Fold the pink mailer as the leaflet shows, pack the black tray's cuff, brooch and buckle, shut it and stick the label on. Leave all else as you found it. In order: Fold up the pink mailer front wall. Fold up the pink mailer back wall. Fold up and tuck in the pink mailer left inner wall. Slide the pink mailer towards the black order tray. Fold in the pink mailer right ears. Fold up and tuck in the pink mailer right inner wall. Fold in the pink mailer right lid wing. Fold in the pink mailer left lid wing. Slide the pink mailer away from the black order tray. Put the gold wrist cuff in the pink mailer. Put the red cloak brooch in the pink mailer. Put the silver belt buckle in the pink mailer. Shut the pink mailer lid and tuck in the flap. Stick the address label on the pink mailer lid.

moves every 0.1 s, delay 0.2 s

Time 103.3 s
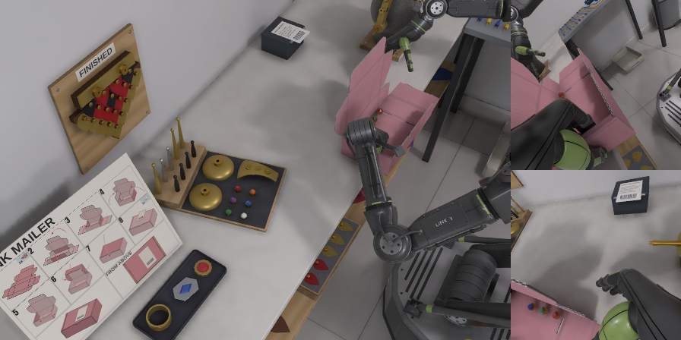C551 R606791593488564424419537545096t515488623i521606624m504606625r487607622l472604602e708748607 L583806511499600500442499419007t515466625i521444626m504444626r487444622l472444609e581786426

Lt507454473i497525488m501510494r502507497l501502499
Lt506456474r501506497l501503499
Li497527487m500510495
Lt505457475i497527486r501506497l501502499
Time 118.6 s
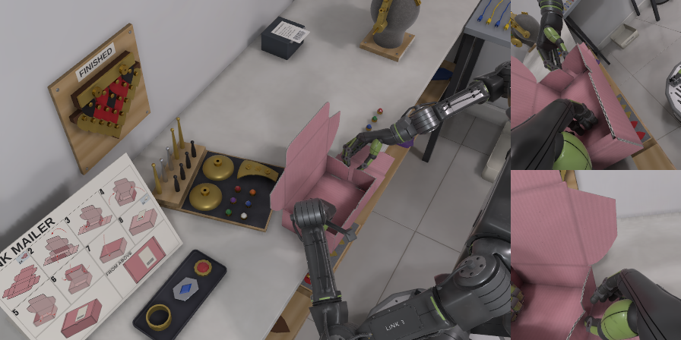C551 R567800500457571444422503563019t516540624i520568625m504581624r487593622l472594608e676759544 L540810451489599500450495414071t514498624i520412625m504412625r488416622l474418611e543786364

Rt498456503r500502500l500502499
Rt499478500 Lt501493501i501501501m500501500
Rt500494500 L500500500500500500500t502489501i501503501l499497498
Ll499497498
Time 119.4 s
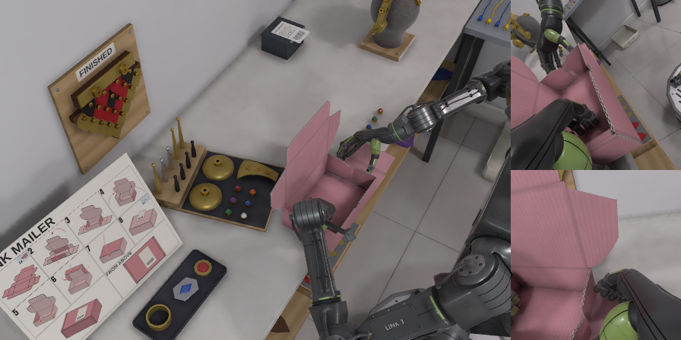C551 R566801501457571444423503563077t515500625i521592626m504593625r487593622l473591609e675759544 L539810451490599501449496414060t515489625i521413626m504413625r488416622l474418611e544786363

L502504498498500501500r500504500l499502499
L503510498496500502500t500499500i500503500m500503500r500504500l500503500
L503512498496500502500t500500499
R500499499 Lt500501500m500501500
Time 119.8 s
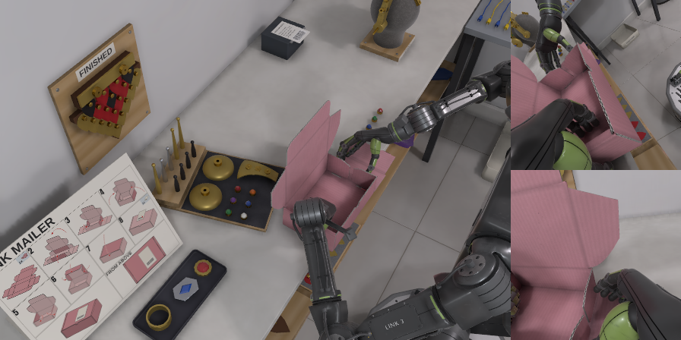C551 R566801501457571444423503563077t515501625i521592626m504593625r487593622l473591609e675759544 L540810451489599500450494414054t515486625i521416626m504417625r488420622l472419609e544786364

Rt501500499 L502512497i501502500
Li501501500
Lt501500500
R495499494
R488499487t501499501i500502500m500501500r500501500l499505498
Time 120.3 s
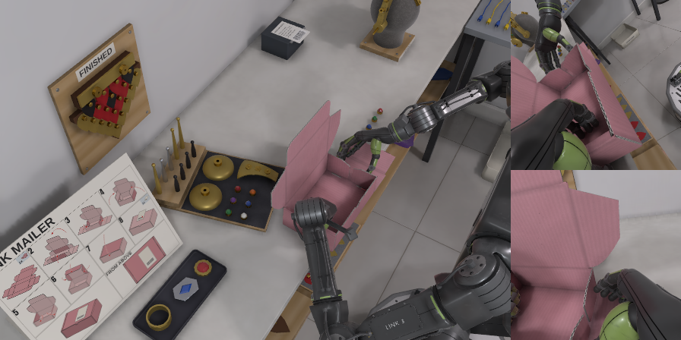C551 R566801501457571444423503563077t515501624i521592626m504593625r487593622l473591609e675759544 L540810452489599500450495414056t514489625i520417625m504418625r488422622l473420609e544786364

R485500483t502498501m500502500r500502500
R487500483m500501500r500501500 Li501500501m500499500
R490500484t502495500i500505500m500504500r500504500l499506498
R493499485m500503500r500503500
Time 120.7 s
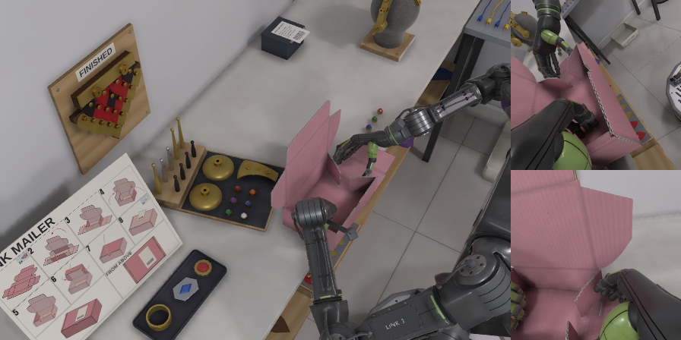C551 R562800497457571444423503563079t514500624i521594626m504594625r487594622l473592608e670762543 L540810452489599500450494414057t514490624i520417625m504418625r488422622l473420609e544786364

R496499487t502490499i500509499m500506500r500506500l500507497
R497500489t501493499i501506499m500503500r500503500l500503499
R499500492t501490498i501509498m500506500r500506500l500504498
R500500494i501505499m500503500r500503500l500502499 Lt501499500
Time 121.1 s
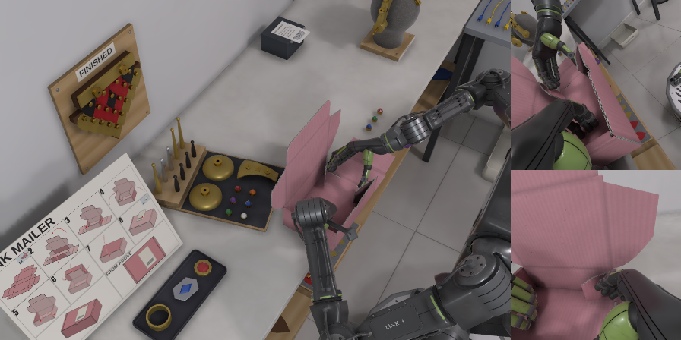C551 R559800490457571444423503564088t515495624i521599626m504597625r487598622l472598606e664766542 L540810452489599500450494414057t514490624i520417625m504418625r488422622l473420609e544786364

R500500495t501491497i501507497m500506500r500506500l500504498
R500500495t501492497
R500500495
Rt501494497i500501499
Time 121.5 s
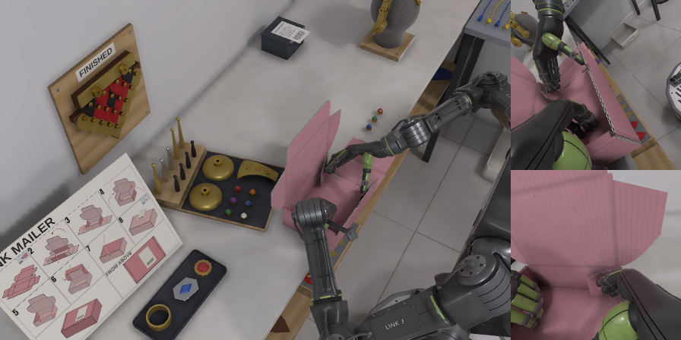C551 R559800488457571444423503564096t515489624i521606624m504603625r487604622l472602604e663767542 L540810452489599500450494414057t514490624i520417625m504418625r488422622l473420609e544786364

Rt503495498i500498501 L501511497496500502500
Rt503496498i500494502
Ri500492503
Rt499497499i500492503
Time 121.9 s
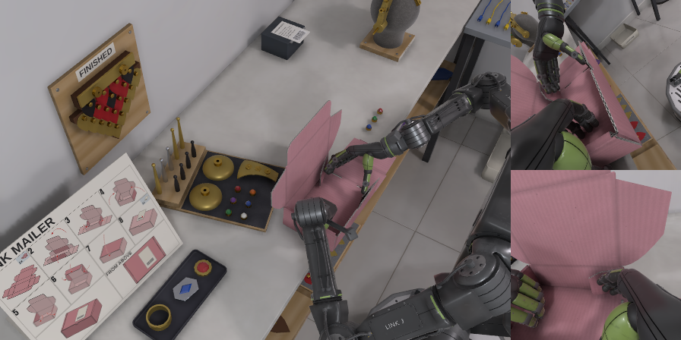C551 R559801487457571444423503564096t514488622i521608622m504606625r487607622l472604603e662768542 L540810452489599500450494414058t514490624i520417625m504418625r488422622l473420609e544786364

Rt503497499i499493503
R504498503500499500500t499497498i499496501l500501500
R515492522500498500500t503497498i500504499
R526486540501497500500t500506502i500499499m500494500r500493500l500496502e544465509
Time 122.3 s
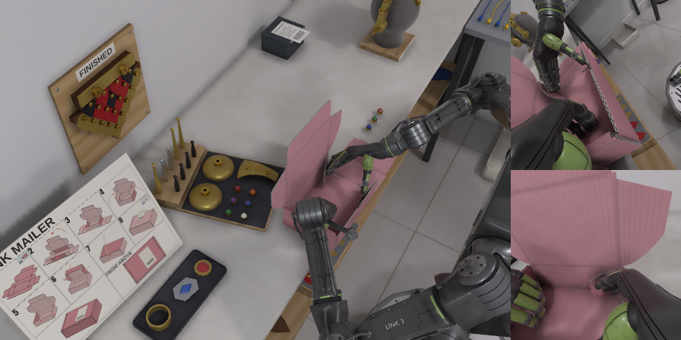C551 R559801487457571444423503564096t516489623i521599626m504606625r487607622l472604603e663767542 L540810452489599500450494414058t514490624i520417625m504418625r488422622l473420609e544786364

R530485545502495502500t499508503m500490500r500490500l500496502e549460505
R527486538503492504500t498508503m500495500l500495502
R520490525506488506500t498505501i500499500m500495500
R515494513508486508500t499500500i500501500m500500499
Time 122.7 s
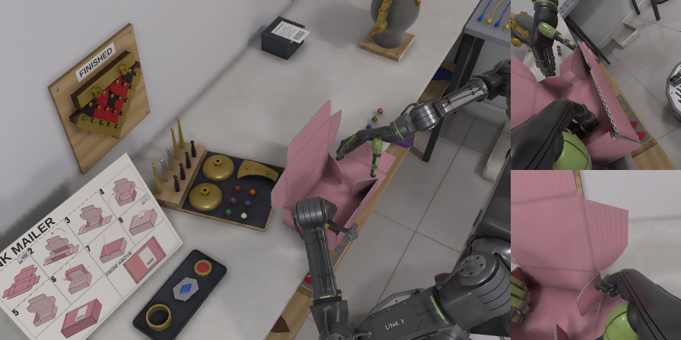C551 R568796500459571443420501560092t517492624i521597626m504600625r487601622l473599605e678756544 L540810452489599500450494414058t514490624i520417625m504418625r488422622l473420609e544786364

R512496508509485509500t500518502i500491501m500494500
R511497506508487508500t500502500i501500500m500499500
R509497506507489507500t501516501i500492501m500495501
R508497505507489506500t500492498i500504499m500502500
